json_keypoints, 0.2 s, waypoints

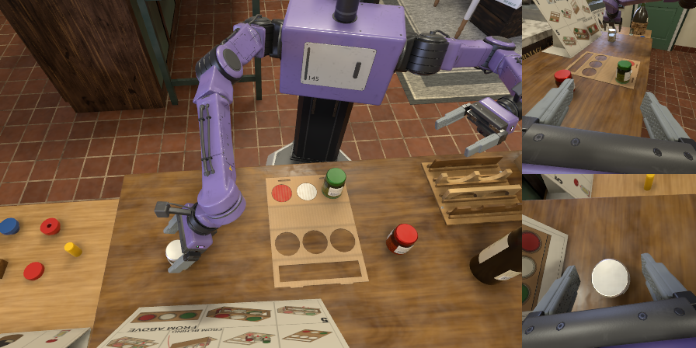R 727 -312 83, 29 -57 -77, -89 -45 0, 86. L 355 301 179, 52 -81 -26, -85 -50 -14, 94. Base. Camera 947 -49 793, -54 -12 -83, -20 98 -2
{"right": {"points": [691.8, -243.4, 174.7, 774.2, -287.8, 82.7, 679.5, -335.9, 82.4]}, "left": {"points": [292.5, 398.7, 210.4, 306.6, 272.5, 171.3, 403.8, 330.0, 187.1]}, "base": [0.0, 0.0, 0.000]}

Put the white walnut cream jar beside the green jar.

{"right": {"points": [691.9, -243.4, 174.6, 756.4, -296.7, 82.5, 697.4, -326.7, 82.3]}, "left": {"points": [292.4, 398.6, 210.6, 306.5, 272.4, 171.4, 403.7, 329.9, 187.2]}}
